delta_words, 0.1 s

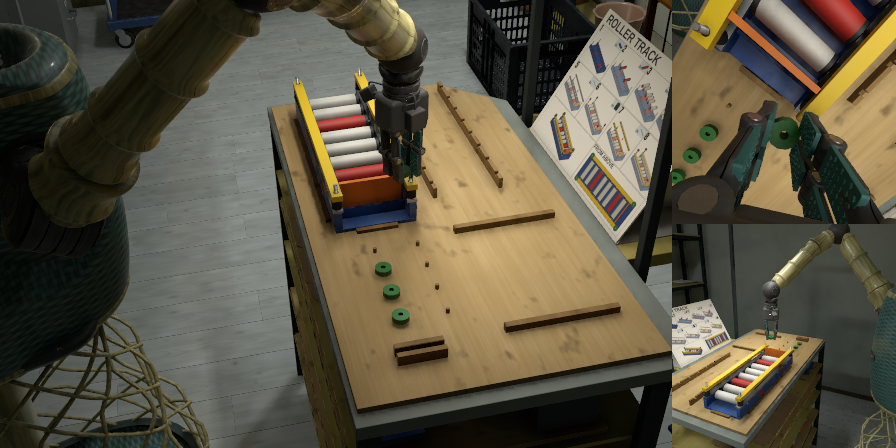R 76 842 1302, 0 100 0, 83 0 56, 25. Base. Camera 989, -3 60 80, 100 5 0

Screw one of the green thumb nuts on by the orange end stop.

R right 13 up 7 away 20 ccw 3 close 25 B500500500
